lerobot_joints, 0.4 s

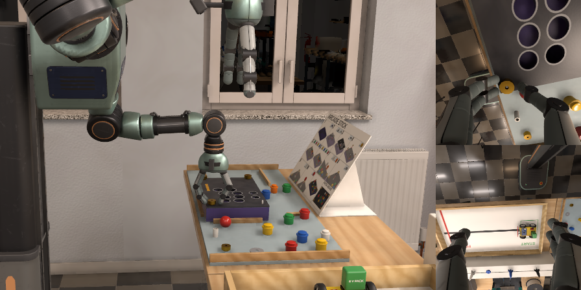R joints 28 98 125 -67 109 127, 330 -400 534, 0 0 -100, 0 100 0, 126, tips 0 -75 146, 12 74 147, -12 74 147. L joints -8 26 104 26 -94 170, 378 358 79, 0 0 -100, 96 -28 0, 30, tips 0 24 146, 12 -23 146, -12 -23 146. Torso joints 906. Base. Camera 180 -1311 649, 12 96 -23, 99 -12 2
{"right_j1.pos": 28.3, "right_j2.pos": 97.5, "right_j3.pos": 125.3, "right_j4.pos": -67.1, "right_j5.pos": 108.7, "right_j6.pos": 127.2, "right_grip.pos": 100, "right_thumb_x.pos": 0.0, "right_thumb_y.pos": -74.9, "right_thumb_z.pos": 145.6, "right_index_x.pos": 11.5, "right_index_y.pos": 73.6, "right_index_z.pos": 146.7, "right_middle_x.pos": -11.5, "right_middle_y.pos": 73.6, "right_middle_z.pos": 146.7, "left_j1.pos": -7.9, "left_j2.pos": 26.2, "left_j3.pos": 103.7, "left_j4.pos": 26.1, "left_j5.pos": -94.2, "left_j6.pos": 169.7, "left_grip.pos": 23, "left_thumb_x.pos": 0.0, "left_thumb_y.pos": 23.8, "left_thumb_z.pos": 145.6, "left_index_x.pos": 11.5, "left_index_y.pos": -22.9, "left_index_z.pos": 146.1, "left_middle_x.pos": -11.5, "left_middle_y.pos": -22.8, "left_middle_z.pos": 146.1, "t1.pos": 906.4, "forward.pos": 0.0, "left.pos": 0.0, "turn_left.pos": 0.0}

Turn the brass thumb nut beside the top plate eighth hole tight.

{"right_j1.pos": 28.2, "right_j2.pos": 97.8, "right_j3.pos": 125.3, "right_j4.pos": -67.0, "right_j5.pos": 108.5, "right_j6.pos": 127.1, "right_grip.pos": 100, "right_thumb_x.pos": 0.0, "right_thumb_y.pos": -74.9, "right_thumb_z.pos": 145.6, "right_index_x.pos": 11.5, "right_index_y.pos": 73.6, "right_index_z.pos": 146.8, "right_middle_x.pos": -11.5, "right_middle_y.pos": 73.6, "right_middle_z.pos": 146.8, "left_j1.pos": -7.8, "left_j2.pos": 26.0, "left_j3.pos": 103.6, "left_j4.pos": 25.9, "left_j5.pos": -94.3, "left_j6.pos": 166.1, "left_grip.pos": 2, "left_thumb_x.pos": 0.0, "left_thumb_y.pos": 13.1, "left_thumb_z.pos": 145.2, "left_index_x.pos": 11.5, "left_index_y.pos": -13.6, "left_index_z.pos": 146.1, "left_middle_x.pos": -11.5, "left_middle_y.pos": -13.5, "left_middle_z.pos": 146.2, "t1.pos": 906.4, "forward.pos": -0.1, "left.pos": 0.0, "turn_left.pos": 0.0}
